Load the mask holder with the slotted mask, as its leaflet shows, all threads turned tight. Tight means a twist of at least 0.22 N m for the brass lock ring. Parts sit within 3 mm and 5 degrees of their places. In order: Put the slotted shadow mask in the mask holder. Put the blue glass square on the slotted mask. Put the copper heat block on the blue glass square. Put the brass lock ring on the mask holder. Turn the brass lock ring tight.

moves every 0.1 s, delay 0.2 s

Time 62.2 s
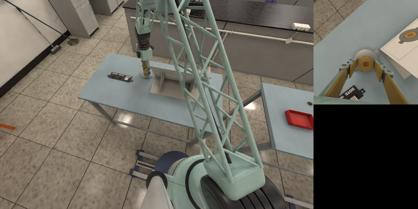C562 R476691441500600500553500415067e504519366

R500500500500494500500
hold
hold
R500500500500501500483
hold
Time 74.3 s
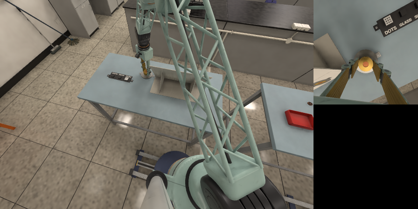C562 R476691441500600500442500581056e504519366

R500500501500501500500
hold
hold
R500500501500507500500
R500500501500514500500
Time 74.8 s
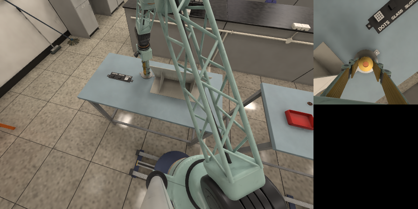C562 R476691441500600500455500589056e504519366

R500500501500516500500
R500500501500517500500
R500500501500517500500
R500500501500517500500
R500500501500517500500
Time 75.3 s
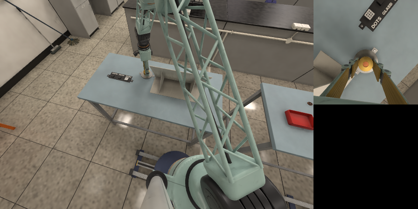C562 R476691441500600500477500597056e504519366

R500500501500517500500
R500500501500517500500
R500500500500499500500
hold
hold
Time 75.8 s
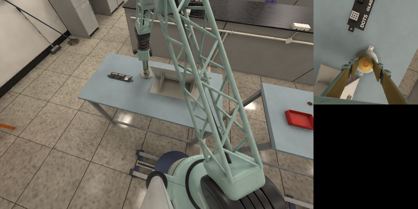C562 R476691441500600500507500600057e504519366

hold
hold
R500500500500506500500
R500500500500513500500
R500500500500518500500
R500500500500517500500
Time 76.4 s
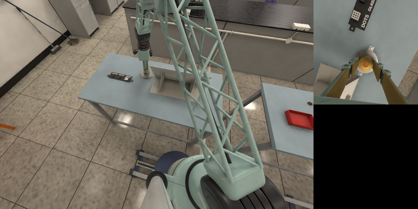C562 R476691441500600500503500600057e504519366

R500500500500511500500
hold
hold
R500500500500501500523
hold
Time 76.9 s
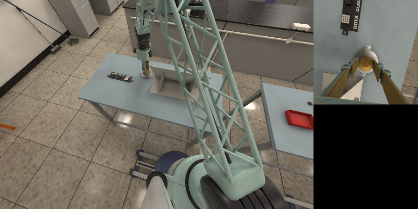C562 R476691441500600500524500597057e504519366

hold
hold
hold
R500498500
R500495500
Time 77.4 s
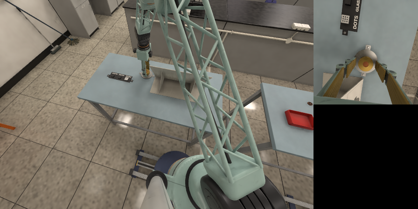C562 R476691441500600500524500597080e504519366

R500489500
R500480500
R500465500
R500453499
R500452500
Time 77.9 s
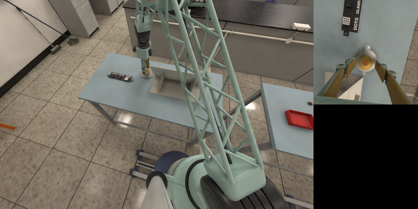C562 R476686441500600500524500597080e504516364

R500460500
R500476500
R500487500
hold
hold
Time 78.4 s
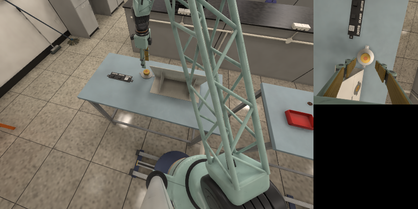C562 R476665441500600501524499597080e507503357

R500500500
hold
hold
hold
hold
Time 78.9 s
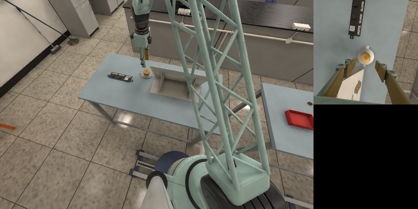C562 R476663441500600500524500597080e507502356

hold
hold
hold
hold
hold
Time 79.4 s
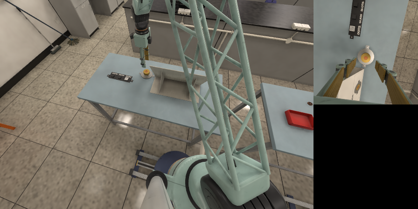C562 R476664441500600500524500597080e507502356

done
